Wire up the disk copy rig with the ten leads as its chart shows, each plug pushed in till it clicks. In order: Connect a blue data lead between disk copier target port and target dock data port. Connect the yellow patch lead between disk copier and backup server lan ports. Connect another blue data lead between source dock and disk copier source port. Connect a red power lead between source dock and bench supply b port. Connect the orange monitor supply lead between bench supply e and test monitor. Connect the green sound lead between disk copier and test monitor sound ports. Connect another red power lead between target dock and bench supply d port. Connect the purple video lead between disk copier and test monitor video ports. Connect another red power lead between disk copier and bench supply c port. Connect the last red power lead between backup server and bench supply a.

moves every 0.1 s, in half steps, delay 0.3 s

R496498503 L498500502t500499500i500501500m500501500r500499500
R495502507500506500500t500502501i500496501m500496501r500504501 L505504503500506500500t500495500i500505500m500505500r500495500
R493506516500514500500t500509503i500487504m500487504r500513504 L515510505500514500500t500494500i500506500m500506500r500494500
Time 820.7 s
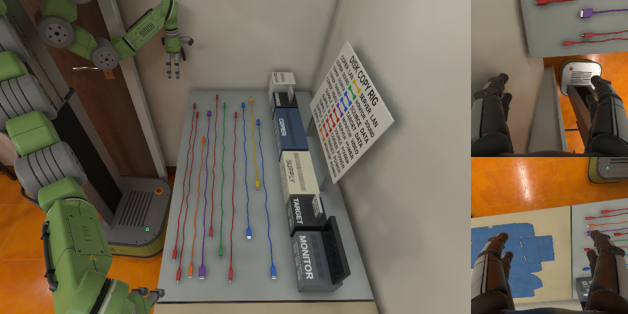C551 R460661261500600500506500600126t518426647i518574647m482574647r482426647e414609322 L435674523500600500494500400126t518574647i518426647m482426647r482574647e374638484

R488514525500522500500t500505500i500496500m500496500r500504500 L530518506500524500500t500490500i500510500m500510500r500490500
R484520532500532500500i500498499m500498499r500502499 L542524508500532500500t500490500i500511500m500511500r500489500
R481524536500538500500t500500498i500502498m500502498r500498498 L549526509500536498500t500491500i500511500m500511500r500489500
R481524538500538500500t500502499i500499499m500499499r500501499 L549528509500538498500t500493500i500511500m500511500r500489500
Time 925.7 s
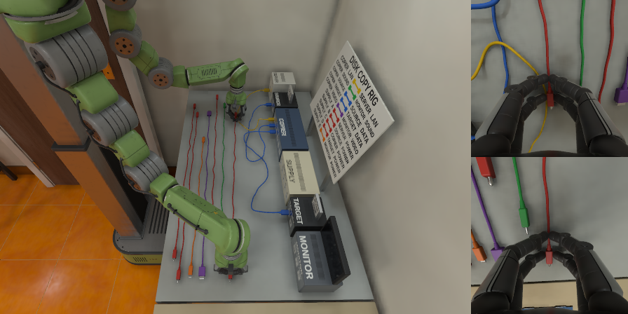C551 R504717312501600502600499499000t519492648i518506648m482513646r482486647e442654356 L505717486500600498401500512000t518505648i518492649m482489647r482515647e429653476

Rt500536473i500451456m500455464r500546464 Lt500466473i500548458r500454464
Rt500533475i500453458m500456465r500546465 Lr500455465
Rr500545465 Lm500547463
Lt500466474
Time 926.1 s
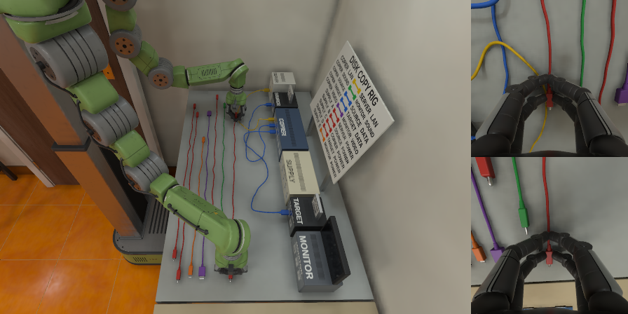C551 R505717312501600502600499499000t519496646i518504647m482510646r482488646e442654356 L505717486500600498401500512000t518502646i518493647m482490646r482511646e429653476

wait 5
R498494502 L496496500
R498486502 L496488500
R500474504 L498478498
R500468508 L498472494
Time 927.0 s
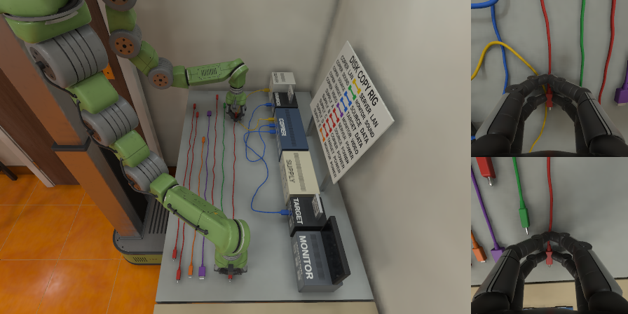C551 R504717312500600502600500499000t519496646i518505647m482509645r482489646e442654356 L505717486500600498401500512000t518502646i518493648m482490646r482511646e429653476

R498468514 L498468490
R497470516 L496470486
R499474516 L496472486
R500478514 L496478488
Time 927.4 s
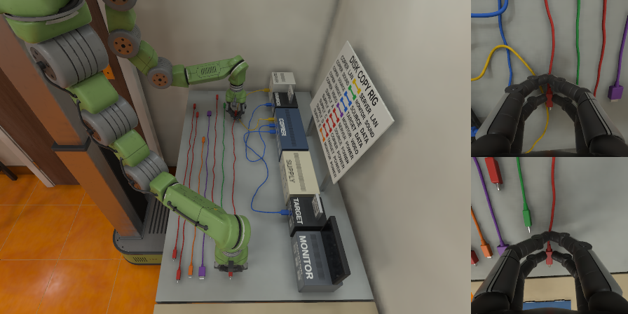C551 R504711313501600502600499499000t519496646i518505647m482509645r482489646e441654357 L505712485500600498401500512000t518502646i518493648m482490646r482511646e428653476

hold
R498494504
L500500500
hold
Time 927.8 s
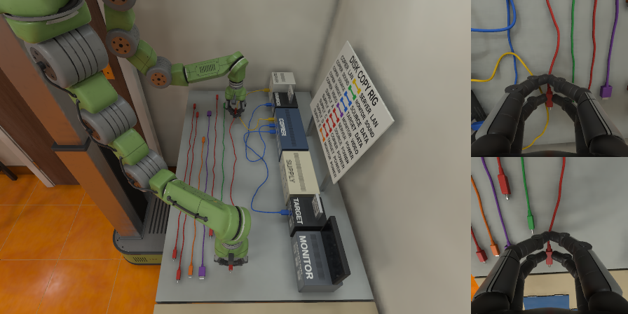C551 R504707316501600502600499499000t519496646i518505647m482509645r482489646e441654358 L504707482500600498401500512000t518502646i518493648m482490646r482511646e428652476

hold
hold
hold
hold
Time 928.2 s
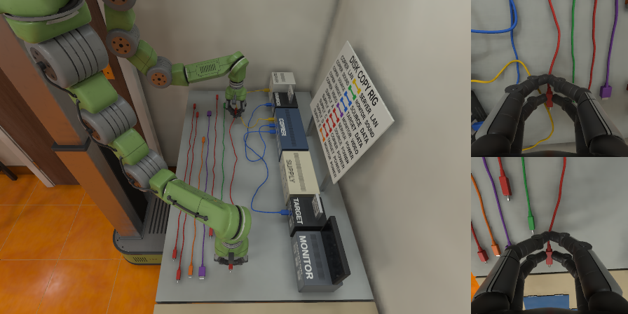C551 R504707316500600502600500499000t519496646i518505647m482509645r482489646e441654358 L505707482500600498401500512000t518502646i518493648m482490646r482511646e428652476

hold
hold
hold
R503496516500492500500 L502496504500508500500
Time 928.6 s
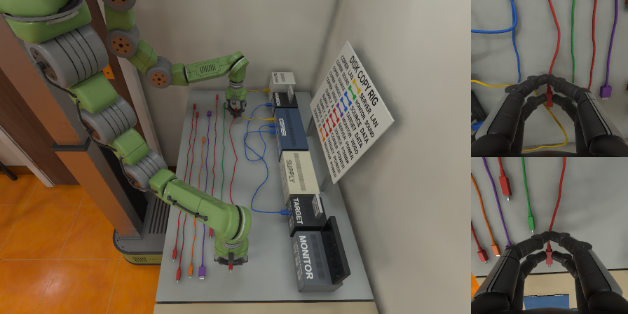C551 R504707316500600502600500499000t519496646i518505647m482509645r482489646e441654358 L505707482500600498401500512000t519502646i518493648m482490646r482511646e428652476

R509494534500484500500 L508492506500516500500
R516490553500474500500 L514490508500524500500
R520486567502466500500 L518488511500530500500
R522486573502462500500 L520486511500534500500
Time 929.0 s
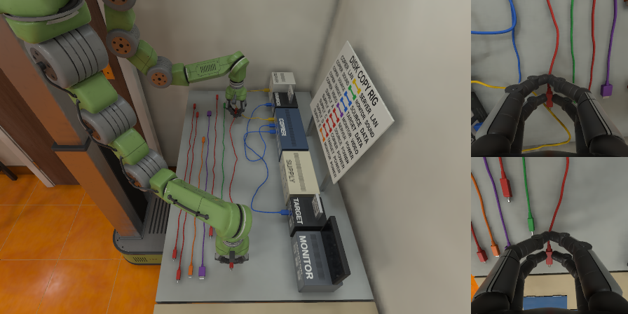C551 R506707319500600502600500505000t519496646i518505647m482509645r482489646e441654359 L505707483499600498401500517000t518502646i518493648m482490646r482511646e429651476

R522488573502460500500 L522486511500536500500
R522488575502460500500 L522488511500536500500
R522490575502460500500 L522488511500536498500
R522494573500462500500 L520492511500536498500
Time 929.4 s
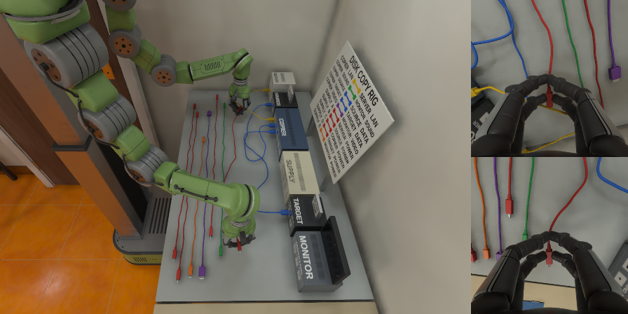C551 R510704331499600503596500527000t519496646i518505647m482509645r482489646e441654362 L509705484499600498407499537000t519502646i518493648m482490646r482511646e433650476

R524496573500462500500 L520496511500536500500
R522498573502460500500 L520498511500536500500
R522498573502460500500 L522498509500536500500
R522500573502460500500 L522500509500536500500
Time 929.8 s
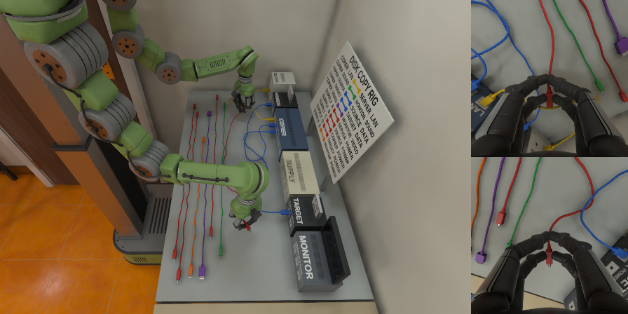C551 R516703349498600502583500556000t519496646i518505647m482509645r482489646e443654368 L514703487498600498422500563000t519502646i518493648m482490646r482511646e439647478

R522500573502462500500 L520502511500536500500
R522500573502462500500 L520500511500534500500
R524500575500462500500 L520500511500534500500
R522500575500460500500 L522498511500536498500e524484505
